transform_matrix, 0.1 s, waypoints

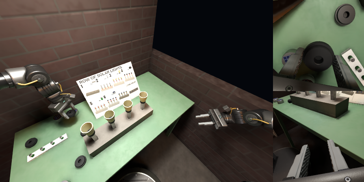R 426 -398 99, 7 95 -32, 100 -4 8, 35. L 480 413 124, -6 -8 -99, -98 20 4, 56. Base. Camera 131 -1 665, 70 -1 -71, -2 -100 0
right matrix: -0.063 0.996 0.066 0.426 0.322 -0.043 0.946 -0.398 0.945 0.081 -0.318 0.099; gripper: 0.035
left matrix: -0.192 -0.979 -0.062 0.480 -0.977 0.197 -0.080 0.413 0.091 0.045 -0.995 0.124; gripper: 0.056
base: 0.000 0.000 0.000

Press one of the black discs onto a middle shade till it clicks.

right matrix: -0.075 0.995 0.063 0.425 0.320 -0.036 0.947 -0.399 0.944 0.091 -0.316 0.098
left matrix: -0.207 -0.977 -0.055 0.488 -0.975 0.210 -0.068 0.357 0.078 0.040 -0.996 0.143; gripper: 0.046
base: 0.000 0.000 -0.001
